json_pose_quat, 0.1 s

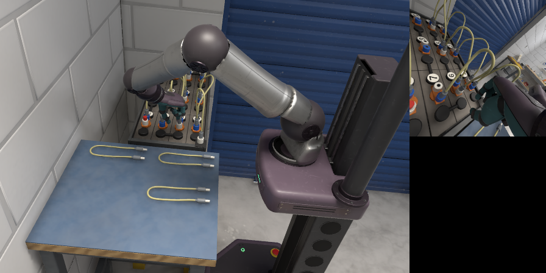R 430 -224 98, -12 -7 -99, -79 -60 13, 12, tips 15 28 124, 15 66 125, 7 44 74, -10 40 66, -22 39 59. Base. Camera 332 763 792, -2 -79 -61, -100 -5 9
{"arm": {"position": [0.430, -0.224, 0.098], "rotation": [0.056, 0.893, -0.445, -0.039], "gripper": 0.012, "thumb": [0.015, 0.028, 0.124], "index": [0.015, 0.066, 0.125], "middle": [0.007, 0.044, 0.074], "ring": [-0.010, 0.040, 0.066], "little": [-0.022, 0.039, 0.059]}, "base": [0.000, 0.000, 0.000]}

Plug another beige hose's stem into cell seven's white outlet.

{"arm": {"position": [0.452, -0.188, 0.078], "rotation": [0.033, 0.929, -0.333, -0.159], "thumb": [0.015, 0.027, 0.124], "middle": [0.006, 0.043, 0.074], "ring": [-0.010, 0.041, 0.065], "little": [-0.021, 0.039, 0.059]}}
